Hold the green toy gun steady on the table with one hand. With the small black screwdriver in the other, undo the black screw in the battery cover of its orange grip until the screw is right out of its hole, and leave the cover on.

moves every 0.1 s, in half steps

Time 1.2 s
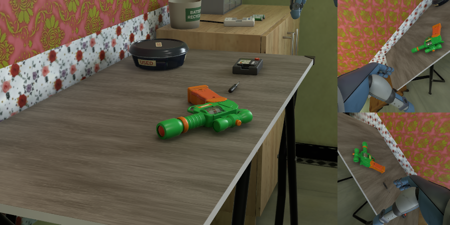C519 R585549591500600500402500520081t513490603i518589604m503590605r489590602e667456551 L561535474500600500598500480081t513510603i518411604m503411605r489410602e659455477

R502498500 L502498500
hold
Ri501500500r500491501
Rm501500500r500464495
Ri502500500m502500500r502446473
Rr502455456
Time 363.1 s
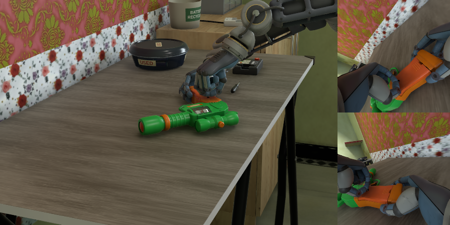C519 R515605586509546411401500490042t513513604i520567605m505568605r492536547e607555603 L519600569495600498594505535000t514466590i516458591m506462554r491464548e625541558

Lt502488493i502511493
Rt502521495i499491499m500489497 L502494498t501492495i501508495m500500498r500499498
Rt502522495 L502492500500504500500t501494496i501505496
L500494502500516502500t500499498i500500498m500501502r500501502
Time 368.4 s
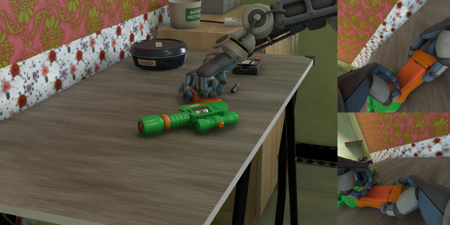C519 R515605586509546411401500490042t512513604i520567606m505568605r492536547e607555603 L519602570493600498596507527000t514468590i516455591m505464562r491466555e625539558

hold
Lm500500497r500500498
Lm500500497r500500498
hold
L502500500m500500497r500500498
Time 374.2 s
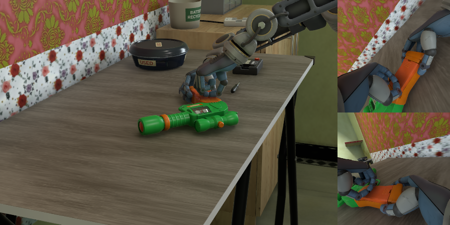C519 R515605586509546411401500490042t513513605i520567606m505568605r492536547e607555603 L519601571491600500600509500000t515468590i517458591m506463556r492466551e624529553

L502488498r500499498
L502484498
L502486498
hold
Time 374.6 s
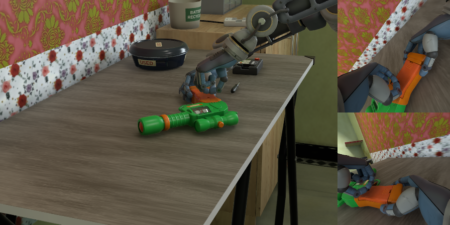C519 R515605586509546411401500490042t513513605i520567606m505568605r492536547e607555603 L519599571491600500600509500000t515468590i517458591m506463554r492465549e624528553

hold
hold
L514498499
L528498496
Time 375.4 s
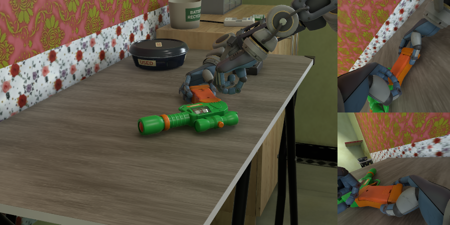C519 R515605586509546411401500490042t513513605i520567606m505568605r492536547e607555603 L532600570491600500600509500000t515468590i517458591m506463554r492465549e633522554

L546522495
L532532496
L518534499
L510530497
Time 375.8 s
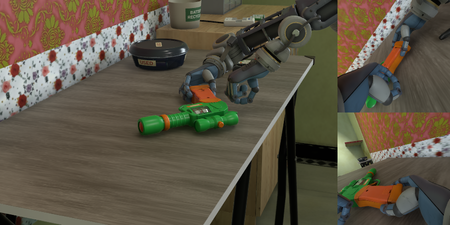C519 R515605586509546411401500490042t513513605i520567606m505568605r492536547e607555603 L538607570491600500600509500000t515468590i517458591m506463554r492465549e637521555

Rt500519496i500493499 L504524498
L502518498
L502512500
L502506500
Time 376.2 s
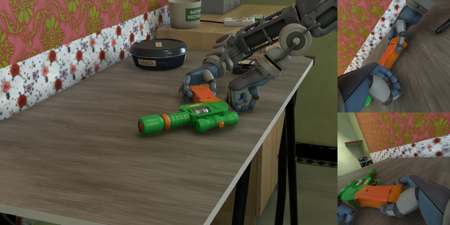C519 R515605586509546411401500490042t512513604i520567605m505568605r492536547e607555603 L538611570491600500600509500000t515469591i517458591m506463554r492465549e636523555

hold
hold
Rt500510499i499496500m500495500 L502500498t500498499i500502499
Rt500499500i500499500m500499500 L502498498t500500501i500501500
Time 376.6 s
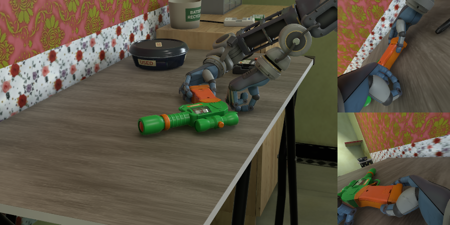C519 R515605586509546411401500490043t512513604i520567605m505568605r492536547e607555603 L538611570491600500600509500000t515469590i516458591m506463554r492465549e635523555

Rt500498500i500502500m500502500 Lt500502500i500498500
R500498498t500496500i500504500m500504500 Lt500505500i500496500
Rt500490500i500511500m500511500r500499502 Lt500510501i499487500m500500502r500500502
Rt500487500i500511500m500512500r500499504 L502496500t499512501i498489500m500500505r500501504
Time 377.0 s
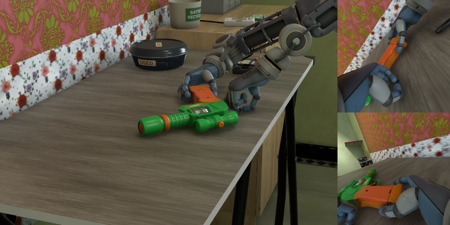C519 R515605586509546411401500490056t512506605i520574606m505575606r492536548e606556603 L538610569491600500600509500004t515474590i516450591m506463555r492465550e635522555

Rt500491500i500507500m500507500r500499504 L502490500t499511502r500501505
R500496500t500496500m500501500r500499505 L502482500t499512499i499494500m500500505r500501504
R499484508r500499504 L500470496t498515501i498484501m500500504r500500503
R499470518t500501500r500499504 L500456494500502500500t498512502i498483503
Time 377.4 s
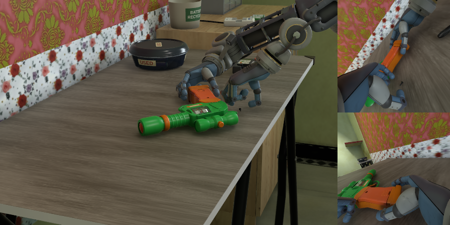C519 R515603587509546411401500490067t512499605i520579606m505579605r492534554e606556603 L538606569491600500600509500026t513489591i514438592m506463561r492466554e637521555

R498454528 L501442484500506500500t499507502e507462479
R499444536 L500434476500508500500
R499442540 L500434468500514500500
R499446538 L499438460500516500500
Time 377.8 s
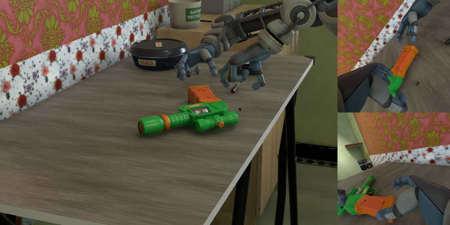C519 R514591596509546412401500490066t512500605i520579606m505579606r492534555e605557601 L537592564491600501599509491035t513494593i513428594m506463562r492466555e637509547

R500458526e469578462 L499448460500516500500
R505480512e478568470 L499460464500512500500
Re491528489 L500474474500508500500
L501488490
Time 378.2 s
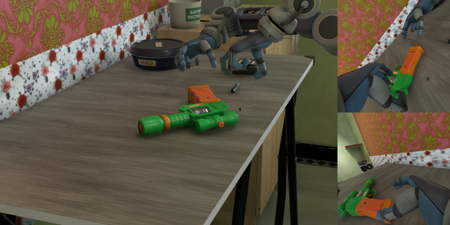C519 R514588599509546412401500490066t512500605i520579606m505579606r492534555e601569596 L537585557491600501598509483035t513494593i513428594m506463562r492466555e634498535

R502496498
hold
hold
L502498498
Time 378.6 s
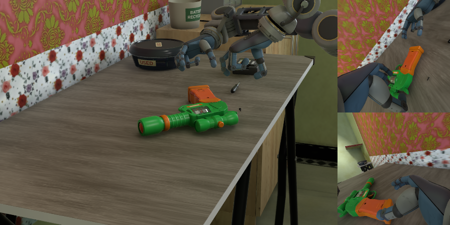C519 R514588598509546411401500490066t512500605i520579606m505579606r492534555e601569596 L537585557491600501598509483035t513494593i513428594m506463562r492466555e634498535

hold
R502498498
hold
hold
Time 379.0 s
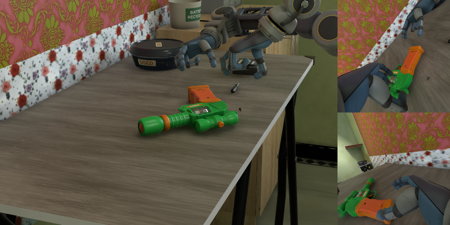C519 R514588598509546411401500490066t512500605i520579606m505579606r492534555e601569596 L537585557491600501598509483035t513494593i513428594m506463562r492466555e634498535

done
